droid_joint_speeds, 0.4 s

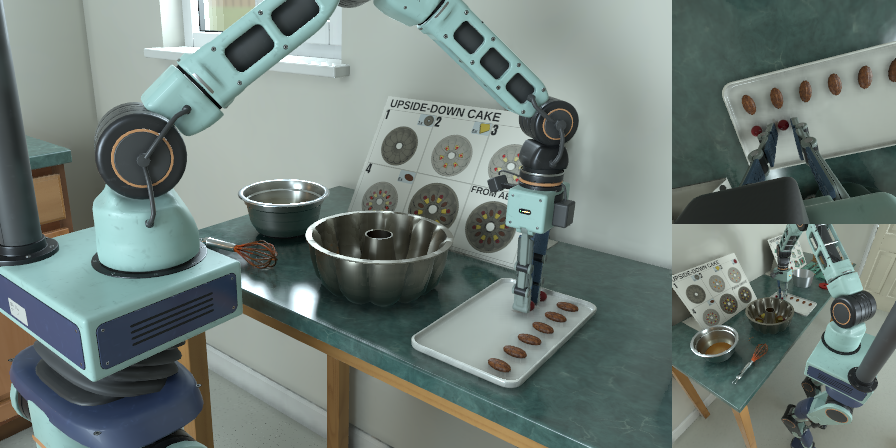R joints 28 47 -11 84 10 49 46, 494 -333 30, -1 -1 -100, -100 -3 1, 26. Torso joints 380. Base. Camera -386 -697 473, 71 62 -34, 66 -75 0

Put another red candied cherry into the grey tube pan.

[0.00, 0.00, 0.00, 0.00, 0.00, 0.00, 0.00, 0.89, 0.000, 0.000, 0.000, 0.000]
